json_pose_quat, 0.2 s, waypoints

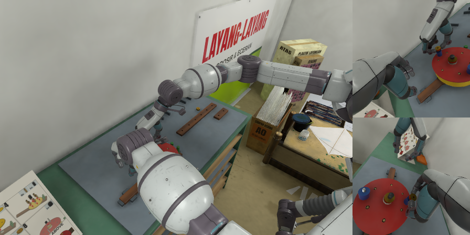R 849 186 954, -1 1 -100, 57 82 0, 10, tips 24 36 133, 27 77 134, 8 56 78. L 833 374 1002, -1 0 -100, -89 45 1, 34, tips 21 -31 153, 34 -85 154, 9 -86 154. Base. Camera 499 808 1677, 27 -73 -63, -92 -39 7
{"right": {"position": [0.849, 0.186, 0.954], "rotation": [0.004, -0.296, -0.955, -0.002], "gripper": 0.010, "thumb": [0.024, 0.036, 0.133], "index": [0.027, 0.077, 0.134], "middle": [0.008, 0.056, 0.078]}, "left": {"position": [0.833, 0.374, 1.002], "rotation": [0.006, 0.524, -0.851, -0.004], "gripper": 0.034, "thumb": [0.021, -0.031, 0.153], "index": [0.034, -0.085, 0.154], "middle": [0.009, -0.086, 0.154]}, "base": [0.000, 0.000, 0.000]}

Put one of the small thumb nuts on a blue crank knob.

{"right": {"position": [0.849, 0.186, 0.953], "gripper": 0.014, "thumb": [0.023, 0.033, 0.133], "index": [0.028, 0.082, 0.134], "middle": [0.008, 0.056, 0.081]}, "left": {"position": [0.833, 0.373, 1.002]}}
